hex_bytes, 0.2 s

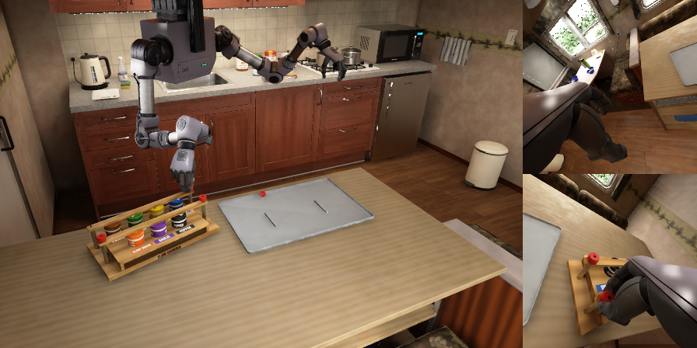R -263 711 1205, -1 100 -1, -9 -1 -100, 16, tips 20 31 124, 22 64 125, 5 61 125, -12 43 56, -28 40 50. L 345 459 1831, 0 100 0, -82 0 57, 66, tips 15 -6 125, 24 -88 125, 5 -87 126, -11 -40 66, -27 -38 59. Base. Camera 1673, 0 48 88, 100 -1 0

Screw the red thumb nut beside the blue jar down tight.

800800800800800800D787F873084780D88D82C8008528268008008008008008008008008008008008004ED800800800800800800800800800800800800800800800800800800
